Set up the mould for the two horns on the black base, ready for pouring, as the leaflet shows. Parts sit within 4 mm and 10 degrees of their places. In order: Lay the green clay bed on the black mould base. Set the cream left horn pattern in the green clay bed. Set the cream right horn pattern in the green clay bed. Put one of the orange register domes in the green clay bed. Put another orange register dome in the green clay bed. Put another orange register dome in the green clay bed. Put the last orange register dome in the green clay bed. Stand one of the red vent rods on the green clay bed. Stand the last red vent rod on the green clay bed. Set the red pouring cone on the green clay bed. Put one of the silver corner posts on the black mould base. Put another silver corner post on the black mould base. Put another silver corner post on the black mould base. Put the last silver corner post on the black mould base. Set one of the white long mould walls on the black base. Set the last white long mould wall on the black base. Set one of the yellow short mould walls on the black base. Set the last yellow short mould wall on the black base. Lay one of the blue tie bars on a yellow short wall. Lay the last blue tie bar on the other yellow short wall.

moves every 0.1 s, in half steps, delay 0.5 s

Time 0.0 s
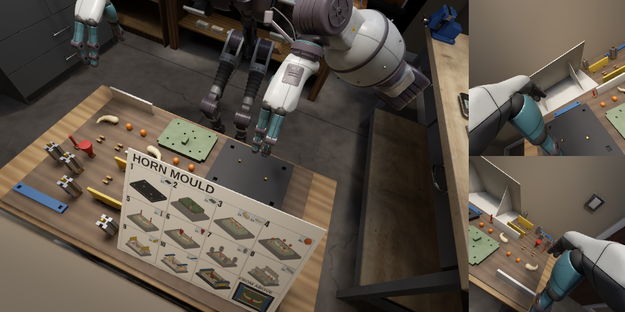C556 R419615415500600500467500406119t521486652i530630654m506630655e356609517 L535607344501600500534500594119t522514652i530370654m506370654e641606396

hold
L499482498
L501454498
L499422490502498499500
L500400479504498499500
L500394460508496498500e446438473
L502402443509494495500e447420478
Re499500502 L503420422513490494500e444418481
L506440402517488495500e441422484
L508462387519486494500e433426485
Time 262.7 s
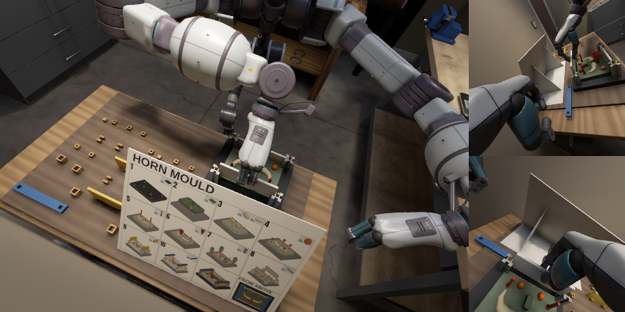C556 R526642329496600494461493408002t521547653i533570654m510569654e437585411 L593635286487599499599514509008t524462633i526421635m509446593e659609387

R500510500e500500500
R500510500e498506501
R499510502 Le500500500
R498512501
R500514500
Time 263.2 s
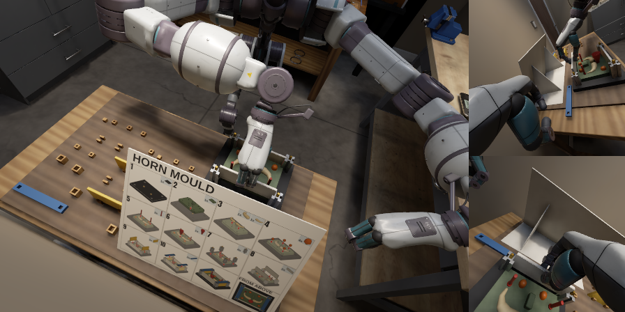C556 R526645329496600494461493408002t521547653i533570654m510569654e437585411 L593635286486599499599514509008t524462633i526421635m509446593e659609387

R501508498
R501510502
R501510502e502498499
R500510500
R500512500
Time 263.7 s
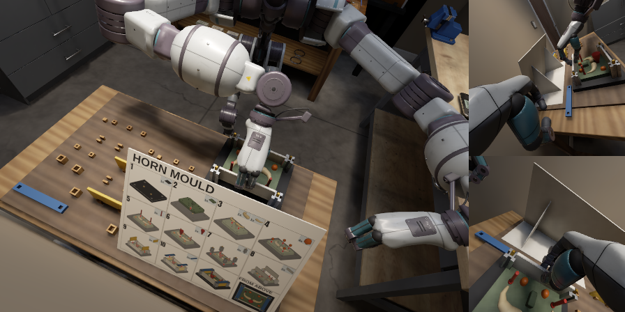C556 R526649329496600494461493408002t521547653i533570654m510569654e437588411 L593635286487599499599513509008t524462633i526421635m509446593e659610387

R500512500
hold
hold
hold
hold
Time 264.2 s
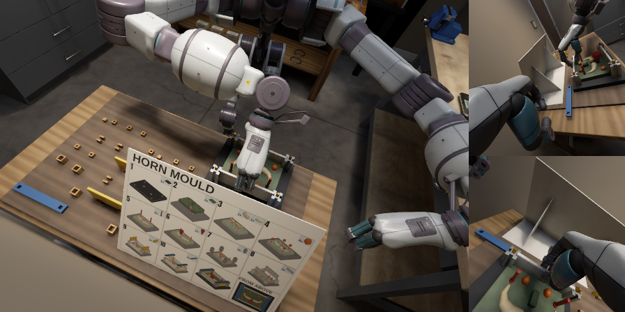C556 R526651329496600494461493408002t521547653i533570654m510569654e437588411 L593635286486599499599514509008t524462633i526421635m509446593e659609387

hold
R500502500t501511497i499495499m499494498
Rt499500500i500499500m500499500
Rt500499500i500501500m500501500
hold
Rt500500499i500501499m500501499
Rt500499500i500501500m500501500
Rt500496500i500505500m500505500
Rt500495500i500506500m500506500
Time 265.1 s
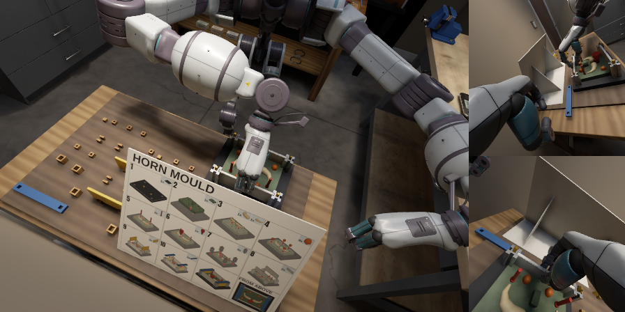C556 R526652329496600494461493408004t521546653i533570655m509570655e437589411 L593635286487599499599514509008t524462633i526421635m509446593e659609387

Ri500503500m500504500
Rt500498500
R497486503
R490460509
R470442524t500498500i500502500m499502500
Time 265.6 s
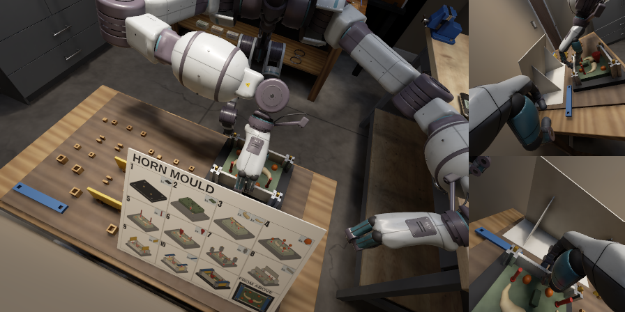C556 R526652329496600494461493408011t521543653i534574655m510574655e437589411 L593635286487599499599514509008t524462633i526421635m509446593e659609387

R444442542e444466544
R416456555e424474561
R403476561i500501500e415490572
R397492554e409502580
R393500547e414510582
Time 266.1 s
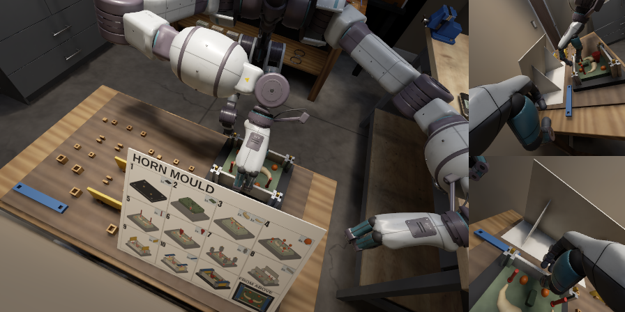C556 R524646331496600494461493408016t521539653i534576655m509577655e434586413 L594635285486599499599514509008t524462633i526421635m509446593e659609387

R390500536e419512585
R385500522e424514588
R383500506e435514582
R384500491e445514575
R387500472500500500500e460514560
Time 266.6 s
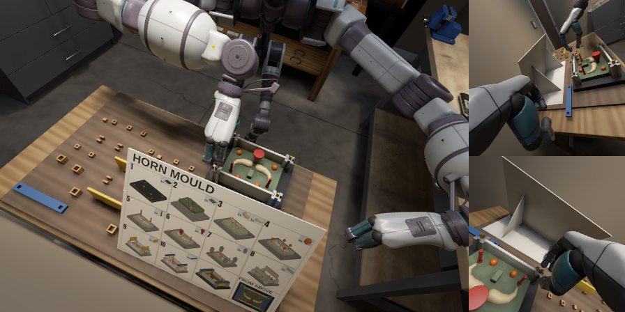C556 R503640344497600493461492408020t521538653i534578655m509578655e417583427 L593635286486599499599514509008t524462633i526421635m509446593e659610387

R393506457e471518542
R400506440e483514526
R409506427498500501500e494510508
R417512421e502512493
R426518414e510514478
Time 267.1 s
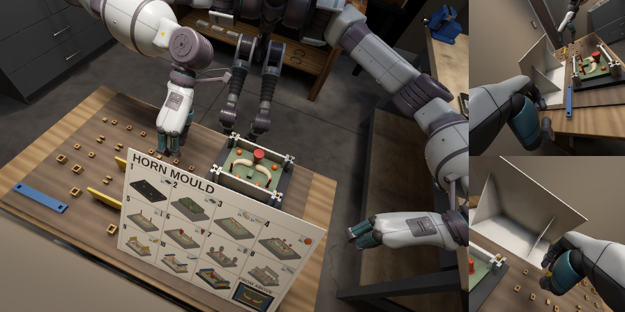C556 R471640346497600494461493408020t521538653i534578655m509578655e398587452 L593635286486599499599514509008t524462633i526421635m509446593e659610387

R436524413e515512473
R445530416e521512465
R461532432e519512467
R477540457e512520478
R491532478e505514490
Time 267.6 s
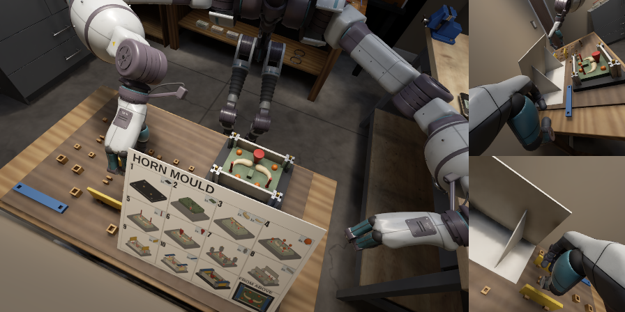C556 R449642331497600494461494408020t521538653i534578655m509578655e396590454 L593635286487599499599514509008t524462633i526421635m509446593e659610387

R497514490
hold
R501502504
hold
hold
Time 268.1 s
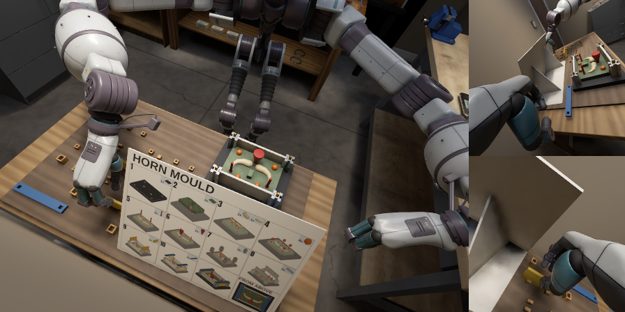C556 R438651314497600494461494408020t521538653i534578655m509578655e400594446 L593635286487599499599513509008t524462633i526421635m509446593e659610387

hold
hold
R502520499
R502538499
R499542498
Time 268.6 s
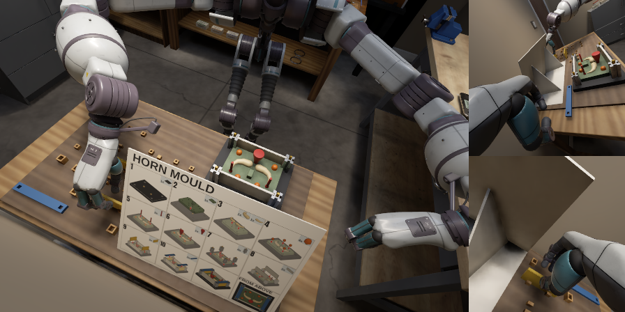C556 R438651313497600494461493408020t521538653i534578655m509578655e400594446 L593635286487599499599514509008t524462633i526421635m509446593e659609387

R498528499
R500514500
hold
hold
Rt500502500i500498500m500498500
Rt500505500i500495500m500495500
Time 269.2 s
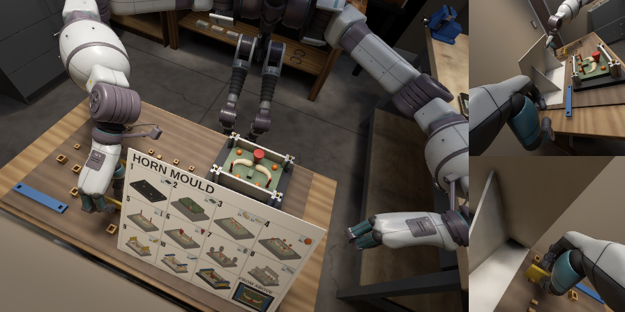C556 R438656313497600494461493408020t521538653i534578655m509578655e400597445 L593635286487599499599514509008t524462633i526421635m509446593e659609387

hold
Rt500504500i500495500m500495500
Rt500504500i500495500m500495500
Rt500504500i500495500m500495500
Rt500504500i500494500m500495500
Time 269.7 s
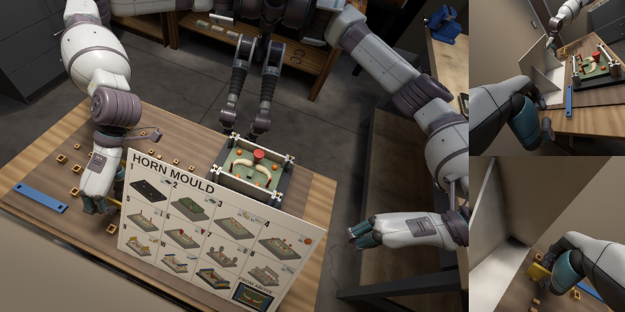C556 R438658313497600493461493408017t521539653i534576655m509577655e400598445 L593635286487599499599514509008t524462633i526421635m509446593e659609387

Rt500501500i500499500m500499500
Rt501509497i499496498m500497498
Rt502517494i498493497m500493496
R500498500t503523491i498489495m499490494
R500484500t503521492m499490495
